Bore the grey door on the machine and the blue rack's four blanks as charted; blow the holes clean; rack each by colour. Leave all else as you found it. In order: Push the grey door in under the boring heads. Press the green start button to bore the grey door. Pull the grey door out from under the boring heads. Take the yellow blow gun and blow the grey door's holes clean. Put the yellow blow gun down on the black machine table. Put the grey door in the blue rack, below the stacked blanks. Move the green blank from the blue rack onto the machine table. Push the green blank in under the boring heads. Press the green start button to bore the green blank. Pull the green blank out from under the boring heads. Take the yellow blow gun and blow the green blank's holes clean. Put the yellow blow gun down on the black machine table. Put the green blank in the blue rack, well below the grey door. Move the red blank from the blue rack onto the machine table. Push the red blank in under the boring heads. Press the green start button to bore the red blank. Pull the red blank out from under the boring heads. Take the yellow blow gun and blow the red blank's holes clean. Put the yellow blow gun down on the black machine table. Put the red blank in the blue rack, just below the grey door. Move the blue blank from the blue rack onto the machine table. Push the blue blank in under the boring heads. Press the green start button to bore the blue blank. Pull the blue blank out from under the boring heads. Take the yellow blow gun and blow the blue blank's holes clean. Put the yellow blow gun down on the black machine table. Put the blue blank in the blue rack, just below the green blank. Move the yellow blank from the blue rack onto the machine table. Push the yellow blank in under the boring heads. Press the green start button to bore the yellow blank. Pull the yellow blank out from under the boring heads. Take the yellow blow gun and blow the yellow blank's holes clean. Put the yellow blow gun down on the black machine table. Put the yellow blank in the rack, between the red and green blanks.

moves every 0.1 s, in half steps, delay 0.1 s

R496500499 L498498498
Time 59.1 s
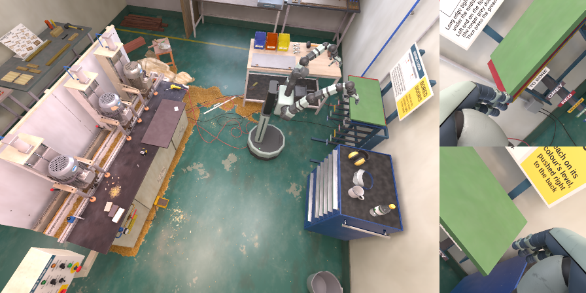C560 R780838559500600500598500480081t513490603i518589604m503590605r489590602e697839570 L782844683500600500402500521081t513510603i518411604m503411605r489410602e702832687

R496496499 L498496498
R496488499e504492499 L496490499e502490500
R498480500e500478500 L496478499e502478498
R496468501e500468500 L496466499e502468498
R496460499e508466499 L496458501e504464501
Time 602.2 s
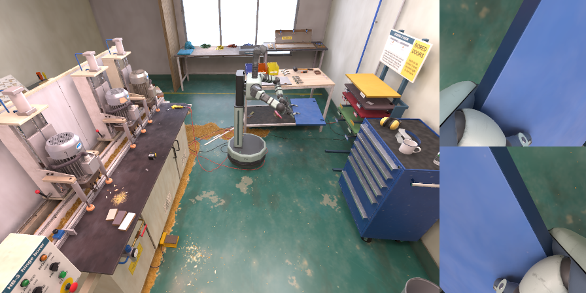C538 R709824797599484503516599495012t513529602i518555605m505555604r489553601e633767744 L716821840594483470483402500012t512471602i517446605m500446605r489447601e659764912

R498528500e506538508 L498528500e504536494
R498530500e506540508 L498530500e502538494
R498530500e506538508 L498528500e502538494
R500530500e506538508 L498528500e504538494
R500532500e504542508 L498532500t502474487m504519490r501509496e504540494
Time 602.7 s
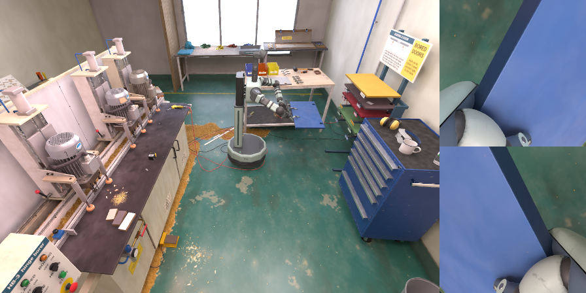C538 R708834797599484503516599495012t513529602i518555605m505555604r489553601e633777744 L716831840594483469483402500012t512471602i517446605m500446605r489447601e659774912

R498532500e504540506 L498532500e504538492
R498530500e504538508 L498530500m502517492e504538492
R498526500e506536506 L498526500m497514494e504536494
R498520500e504534502 L500520500e504534498
R500510500e504526502 L500510500e504526496
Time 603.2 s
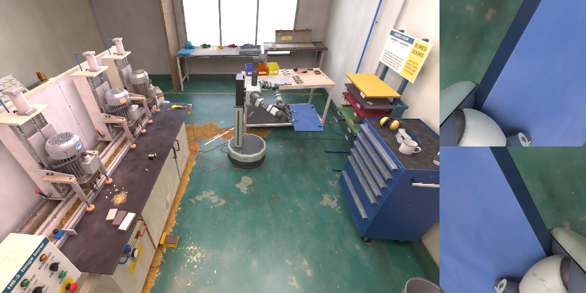C538 R708844797599484503516599495012t513529602i518555605m505555604r489553601e633788744 L715841840594484469483401500012t512471602i517446605m507446605r489447601e659785912

R500500500e504514508 L498500500m498515493r502508496e506514492
hold
hold
Lt503474487m500517492r500507497
hold
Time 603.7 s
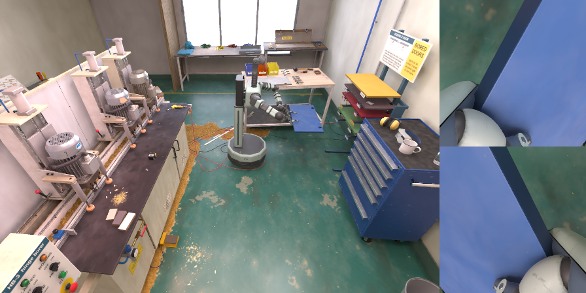C538 R708846797599484503516599495012t513529602i518555605m505555604r489553601e633791743 L716843840594483470482402500012t512471602i517446605m503446605r490447600e659788913

hold
R492504502 L492504500m503518491
R484520503 L482520501
R470542503 L470542503i500529485m501517492
R460558503504500494500 L462556503496502496500m497515493
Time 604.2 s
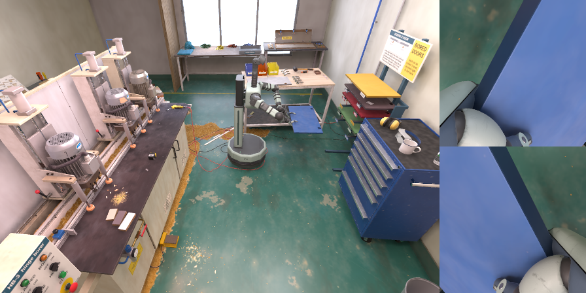C538 R706850797599484503516599495012t513529602i518555605m505555604r489553601e633792744 L713848841594483469483402500012t512471602i517446605m507446605r489447600e659789912

R456566504 L456564504
R458564504 L456564504496502496500m500516492r501506498
R468544503 L468546503
R480526503 L478526501
R490508502504500492500 L490508500496502494500m502517491
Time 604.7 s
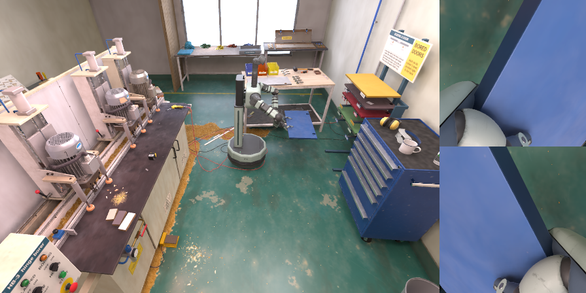C538 R696867798599485503515599496012t513530602i518555605m505555604r489554601e633801751 L703865841594485469484401501012t512471602i517446605m502446604r489447600e658797904

Rt503522490i499473486m499487494r501492497
R500494500
L498494500i499529484m500516492
R500494500
hold
B503500500
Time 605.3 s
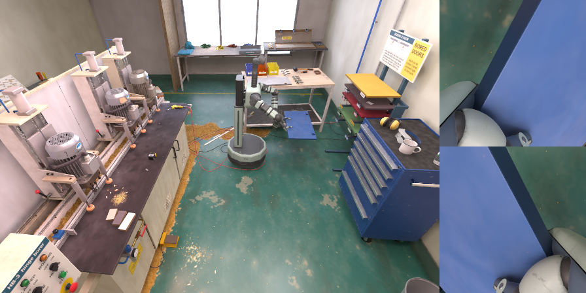C538 R695868798599485503515599497012t513530602i517555605m505555604r490554601e633802752 L702866841594485468484401501012t512471602i518446605m505446604r489447600e657799903

B508500500
R502494500502500494500 B514500500
B520500500
B526500501
B531501501
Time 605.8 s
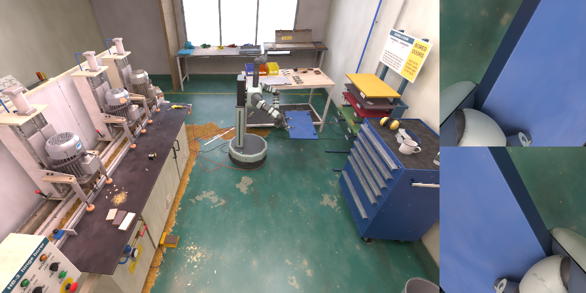C538 R699868798599485503515599497012t513530602i517555605m504555604r490554601e638802751 L707866841594485468484401501012t512471602i518446605m504446604r489447600e663799903

B535501501
B540500500
B545500501
B548501501
B551501501
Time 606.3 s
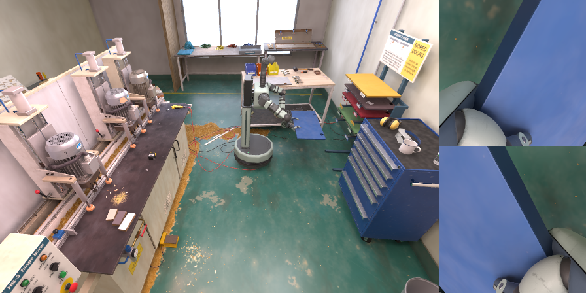C538 R721868795599485503515599497012t513530602i517555604m504555604r490554601e659802749 L728866838594485469484401501012t512471602i518446605m504446604r489447600e683799900

B555501501
B557501501
B559501501
B560500501
B560500501
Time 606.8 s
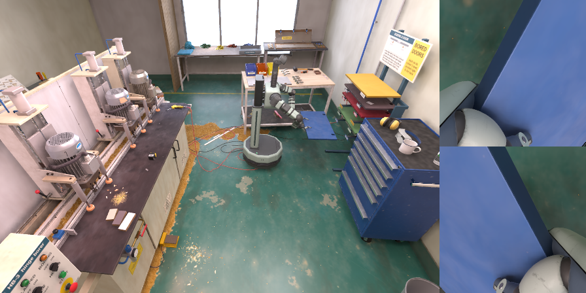C538 R751868792599485503515599497012t513530602i517555604m504555604r490554601e689802745 L758866835594485469484401501012t512471602i518446605m504446604r489447600e713799897

B561501501
B561501501
B561501501
R500494500 B559501501
Lt503473487 B556501501
